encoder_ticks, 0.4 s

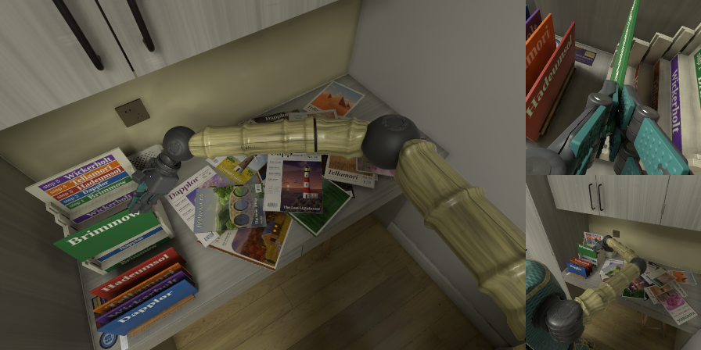R joints 82 15 89 74 119 47 -51, 842 246 239, -4 76 -65, 100 7 2, 4. Torso joints 721. Base. Camera 340 66 909, 52 -20 -83, -46 -89 -7
2980,2219,3062,2890,3398,2580,1469,4,721,0,0,2048

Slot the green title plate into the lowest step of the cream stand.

2984,2215,3059,2880,3398,2591,1468,0,722,0,0,2048
